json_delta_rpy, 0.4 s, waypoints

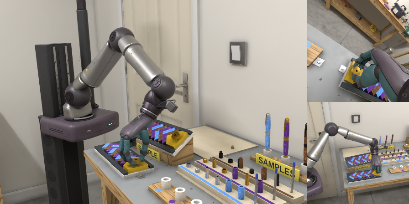R 585 -186 907, 1 0 -100, -40 -92 -1, 19, tips 14 30 124, 24 64 125, 6 64 124, -10 40 60, -21 39 54. Base. Camera 1246 -857 1295, -64 74 -22, 76 65 -4

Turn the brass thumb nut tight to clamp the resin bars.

{"arm": {"position": {"x": 0.0, "y": -0.6, "z": 0.8}, "rotation": {"roll": 0.0, "pitch": 0.5, "yaw": -13.0}, "grip": 0.19, "thumb": {"thumb_x": -0.2, "thumb_y": -0.9, "thumb_z": 0.0}, "index": {"index_x": -0.2, "index_y": 1.4, "index_z": 0.2}, "middle": {"middle_x": -0.1, "middle_y": 1.4, "middle_z": 0.4}, "ring": {"ring_x": 0.0, "ring_y": 0.0, "ring_z": 0.3}, "little": {"little_x": 0.3, "little_y": 0.0, "little_z": -0.7}}, "base": {"forward": -0.3, "left": -0.7, "turn_left": 0.0}}
